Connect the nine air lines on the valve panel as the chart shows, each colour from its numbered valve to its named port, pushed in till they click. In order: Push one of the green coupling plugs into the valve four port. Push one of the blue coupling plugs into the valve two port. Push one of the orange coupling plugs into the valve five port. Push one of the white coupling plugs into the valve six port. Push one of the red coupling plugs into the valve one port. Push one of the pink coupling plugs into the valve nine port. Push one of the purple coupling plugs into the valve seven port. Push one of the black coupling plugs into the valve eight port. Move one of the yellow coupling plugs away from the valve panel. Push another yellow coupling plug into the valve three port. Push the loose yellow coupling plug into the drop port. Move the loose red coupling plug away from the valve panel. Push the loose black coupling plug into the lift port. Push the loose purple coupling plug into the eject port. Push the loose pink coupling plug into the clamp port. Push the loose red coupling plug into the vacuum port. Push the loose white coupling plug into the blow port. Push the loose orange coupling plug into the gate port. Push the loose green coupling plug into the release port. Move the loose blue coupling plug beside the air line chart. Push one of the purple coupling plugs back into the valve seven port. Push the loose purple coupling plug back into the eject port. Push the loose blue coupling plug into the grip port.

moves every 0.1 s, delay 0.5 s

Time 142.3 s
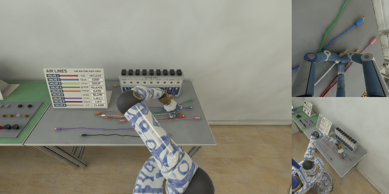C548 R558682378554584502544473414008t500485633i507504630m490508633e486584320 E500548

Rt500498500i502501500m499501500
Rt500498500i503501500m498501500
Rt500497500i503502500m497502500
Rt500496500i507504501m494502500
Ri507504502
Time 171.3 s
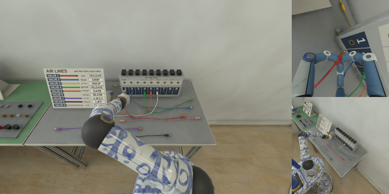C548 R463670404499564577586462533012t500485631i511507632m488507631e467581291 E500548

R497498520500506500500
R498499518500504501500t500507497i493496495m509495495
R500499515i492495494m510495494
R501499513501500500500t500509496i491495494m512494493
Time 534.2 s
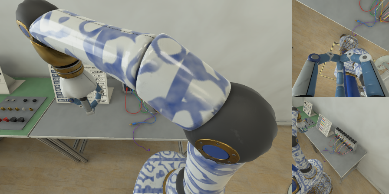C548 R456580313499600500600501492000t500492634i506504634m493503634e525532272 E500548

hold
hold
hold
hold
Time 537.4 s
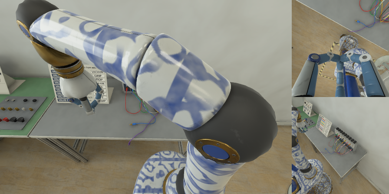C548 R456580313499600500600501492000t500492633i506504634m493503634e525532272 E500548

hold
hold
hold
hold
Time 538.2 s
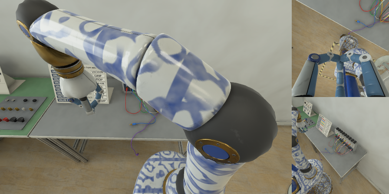C548 R456580313499600500600501492000t500492633i506504634m493503634e525532272 E500548

hold
hold
hold
hold
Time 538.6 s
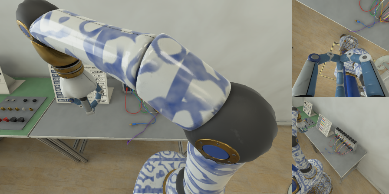C548 R456580313499600500600501492000t500492633i506504634m493503634e525532272 E500548

hold
hold
hold
hold
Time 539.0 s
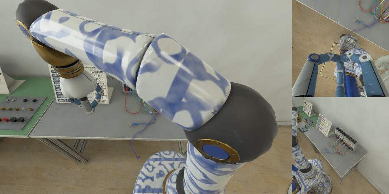C548 R456580313499600500600501492000t500492633i506504634m493503634e525532272 E500548

hold
hold
hold
hold
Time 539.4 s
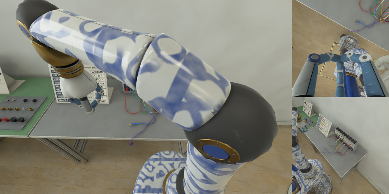C548 R456580313499600500600501492000t500492633i506504634m493503634e525532272 E500548

hold
hold
hold
hold
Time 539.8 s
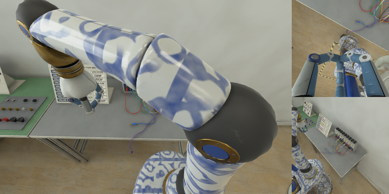C548 R456580313499600500600501492000t500492633i506504634m493503634e525532272 E500548

hold
hold
hold
hold
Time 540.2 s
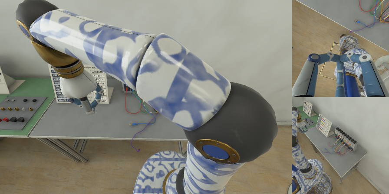C548 R456580313499600500600501492000t500492633i506504634m493503634e525532272 E500548

hold
hold
hold
hold
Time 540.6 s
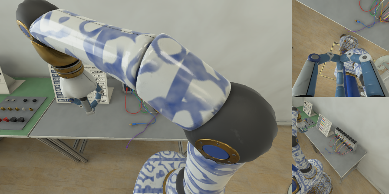C548 R456580313499600500600501492000t500492633i506504634m493503634e525532272 E500548

hold
hold
hold
hold
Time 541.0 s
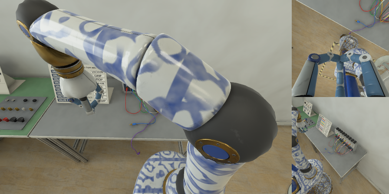C548 R456580313499600500600501492000t500492633i506504634m493503634e525532272 E500548

hold
hold
hold
hold
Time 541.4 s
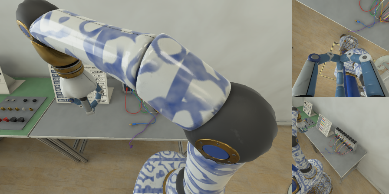C548 R456580313499600500600501492000t500492633i506504634m493503634e525532272 E500548

hold
hold
hold
hold
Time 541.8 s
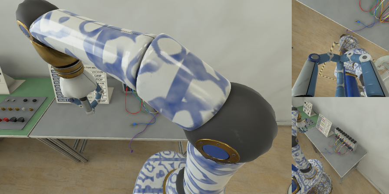C548 R456580313499600500600501492000t500492633i506504634m493503634e525532272 E500548

hold
hold
hold
hold
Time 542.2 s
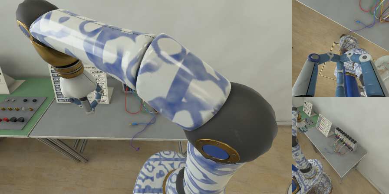C548 R456580313499600500600501492000t500492633i506504634m493503634e525532272 E500548

hold
hold
hold
hold
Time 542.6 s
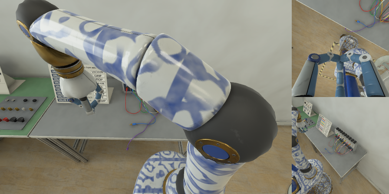C548 R456580313499600500600501492000t500492633i506504634m493503634e525532272 E500548

hold
hold
hold
hold
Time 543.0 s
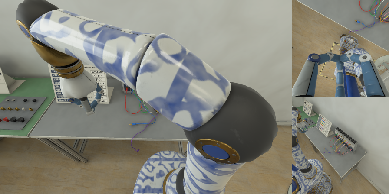C548 R456580313499600500600501492000t500492633i506504634m493503634e525532272 E500548

hold
hold
hold
hold
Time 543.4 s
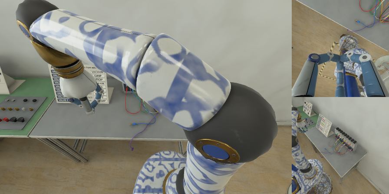C548 R456580313499600500600501492000t500492633i506504634m493503634e525532272 E500548

hold
hold
hold
hold
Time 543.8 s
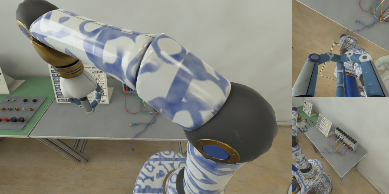C548 R456580313499600500600501492000t500492633i506504634m493503634e525532272 E500548

hold
hold
hold
hold
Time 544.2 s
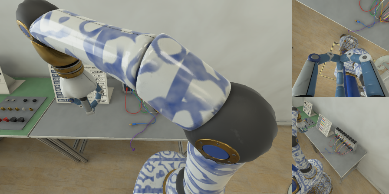C548 R456580313499600500600501492000t500492633i506504634m493503634e525532272 E500548

R505512504500492500500t500502498i497498497m503499497
R511525509500483500500t500496499i503502498m497502498
R517537514500475500500t500489500i510506499m491506499
R521545517500469500500t500487501i512507500m489507500
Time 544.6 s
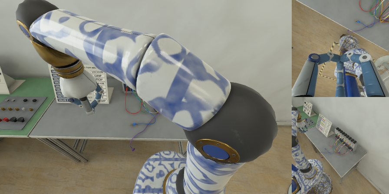C548 R456580313499600500600501492000t500492633i506504634m493503634e525532272 E500548

R523551519500465499500t500491500
R523552520500464499500
R523553520500463500500i502501500
R524553519501462500500
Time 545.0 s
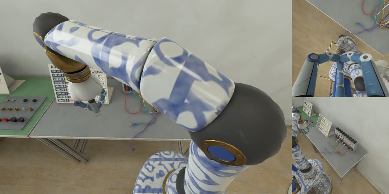C548 R459587315499600500600501508003t500490633i508504633m492504632e527532271 E500548

R525552517501461500500
R525551516500461500500
R524552515500460501500
R524552515500459501500
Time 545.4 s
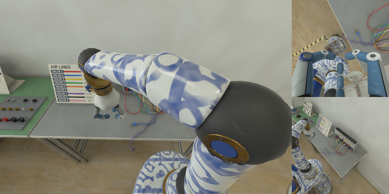C548 R468609323500600499584500555026t500479633i518511633m482510633e529532271 E500548

R524551514501459500500
R524552514501460500500
R519553512501465500500
R514552511500470500500
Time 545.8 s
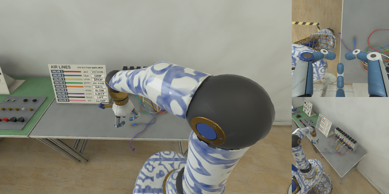C548 R478631330500600499541500591027t500478633i519511633m482511633e527533275 E500548

R509545508500478501500
R506534506501485501500
R502518503501492500500
R500506501
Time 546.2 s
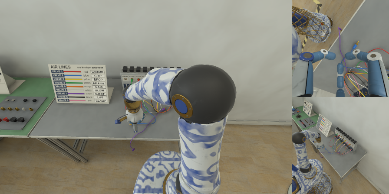C548 R488653336500600500485501599027t500478633i519511633m482511633e524536286 E500548

hold
hold
R500509500501497501500
R500519499501493501500
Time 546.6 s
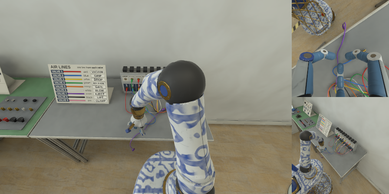C548 R492671340500600499457500590027t500478633i519511633m482511633e520542299 E500548

R500525499500493500500
R500524500500495500500
R500521500
R500516500
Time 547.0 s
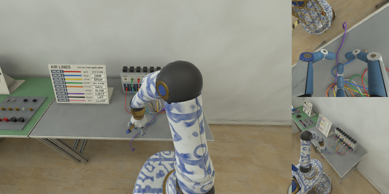C548 R492671340500600500456500590027t500478633i519511633m482511633e519543301 E500548

R500509499
hold
hold
hold
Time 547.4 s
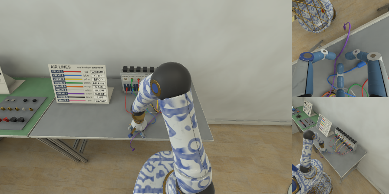C548 R492681340500600500448500585027t500478633i519511633m482511633e516547307 E500548

Rt500504500i497498500m503498500
Rt500506500i495497500m505497500
hold
Rt500504500i495497500m505497500
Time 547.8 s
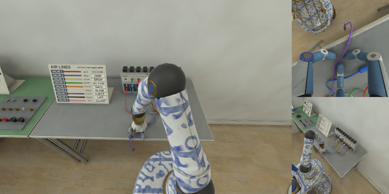C548 R492685340500600500448499585027t500478633i519511633m482511633e514550309 E500548

Rt500504500i495497500m505497500
R500500500500499500500t500504500i495497500m505497500
Rt500504500i495497500m505497500
Rt500505499i495497499m505497499
R500500500t500505499i495497499m506497499
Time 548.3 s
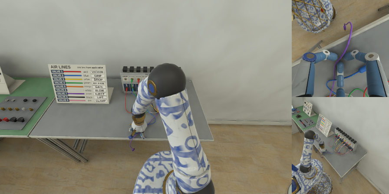C548 R492685340500600501448499585017t500484633i515508633m486508633e514550309 E500548

R500501500t500506499i495497499m506497498
Rt500500499i494497499m502499498
R500501500t500502498i497499498m504497497
Rt500505496i495496495m507495494
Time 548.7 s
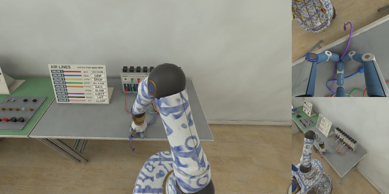C548 R492685340500600501447499585007t500488633i509505633m490505634e514550309 E500548

R500501500t500508495i492495492m511493492
Rt500509494i490494491m512492490
Rt500509495m512493491
R500501500
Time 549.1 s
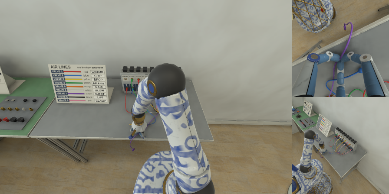C548 R492685340500600501447499585003t500490634i507504634m492506635e514550310 E500548

hold
R500501500i491493493
hold
hold
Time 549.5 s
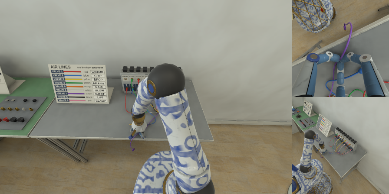C548 R492685340500600501447499585001t500490632i505504633m493504634e514550310 E500548

hold
hold
hold
hold
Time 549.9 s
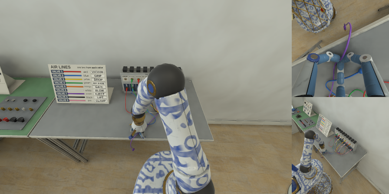C548 R492685340500600501447499585000t500491632i505505632m493504633e514550310 E500548

hold
hold
hold
hold
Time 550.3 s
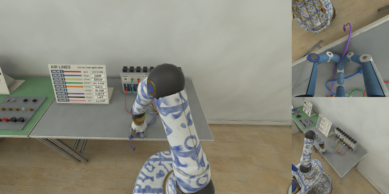C548 R492685340500600501447499585000t500491632i505505633m493504633e514550310 E500548

hold
hold
hold
hold
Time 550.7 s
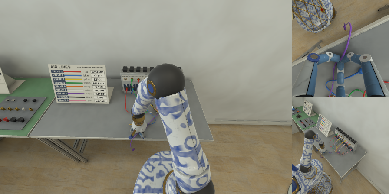C548 R492685340500600501447499585000t500491632i505505633m493504633e514550310 E500548

hold
hold
hold
hold
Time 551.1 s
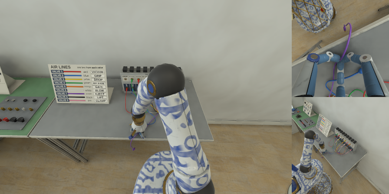C548 R492685340500600501447499585000t500491632i505505633m493504633e514550310 E500548

hold
hold
hold
hold
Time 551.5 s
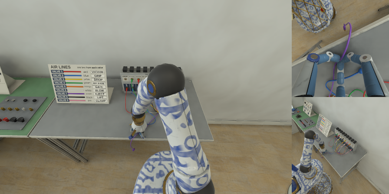C548 R492685340500600501447499585000t500491632i505505633m493504633e514550310 E500548

hold
hold
R500493500
R500486499500501500500
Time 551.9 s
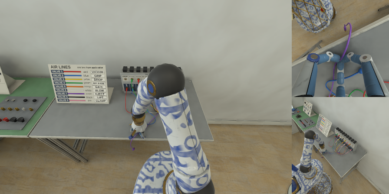C548 R492685340500600501447499585000t500491632i505505633m493504633e514550310 E500548

R501483499
R501485500
R500490501
R500496500
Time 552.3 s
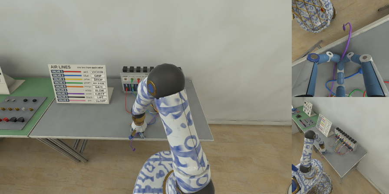C548 R492685340500600501447499585000t500491632i505505633m493504633e514550310 E500548

hold
hold
hold
hold
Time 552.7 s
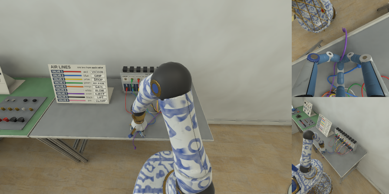C548 R492680339500600501448499585000t500491633i505505633m493504634e516547306 E500548

hold
hold
hold
hold
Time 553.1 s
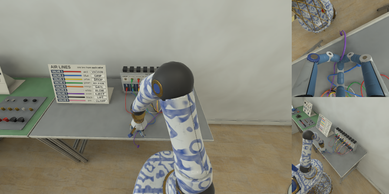C548 R492679339500600501448499585000t500491633i505505633m493504634e517546305 E500548

hold
hold
hold
hold
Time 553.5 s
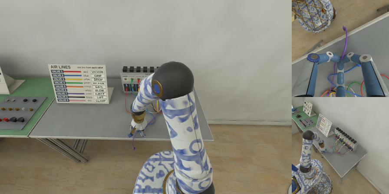C548 R492679339500600501448499585000t500491633i505505633m493504634e517546305 E500548

hold
hold
hold
hold
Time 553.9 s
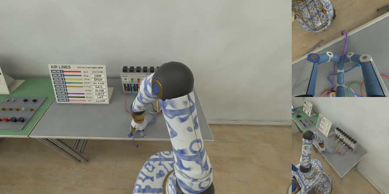C548 R492679339500600501448499585000t500491633i505505633m493504634e517546305 E500548

hold
hold
hold
hold
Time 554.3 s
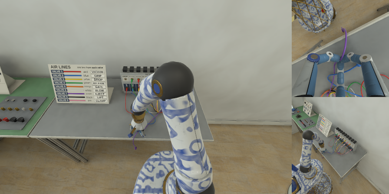C548 R492679339500600501448499585000t500491633i505505633m493504634e517546305 E500548

hold
hold
hold
hold
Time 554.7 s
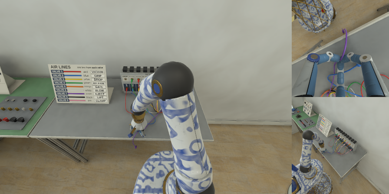C548 R492679339500600501448499585000t500491633i505505633m493504634e517546305 E500548

hold
hold
hold
hold
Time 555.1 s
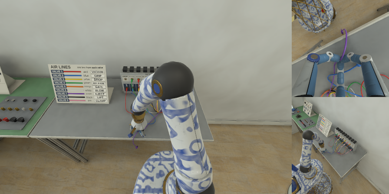C548 R492679339500600501448499585000t500491633i505505633m493504634e517546305 E500548

hold
hold
hold
hold
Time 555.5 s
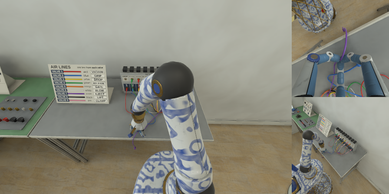C548 R492679339500600501448499585000t500491633i505505633m493504634e517546305 E500548

hold
hold
hold
hold
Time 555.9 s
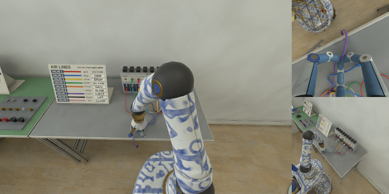C548 R492679339500600501448499585000t500491633i505505633m493504634e517546305 E500548

hold
hold
hold
hold
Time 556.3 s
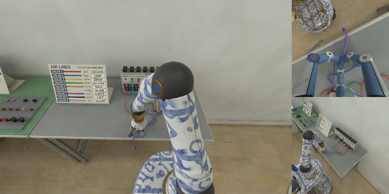C548 R492679339500600501448499585000t500491633i505505633m493504634e517546305 E500548

hold
hold
hold
hold
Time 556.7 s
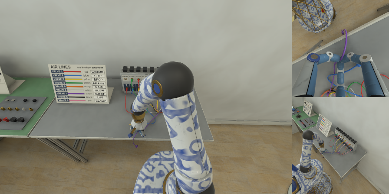C548 R492679339500600501448499585000t500491633i505505633m493504634e517546305 E500548

hold
hold
hold
hold
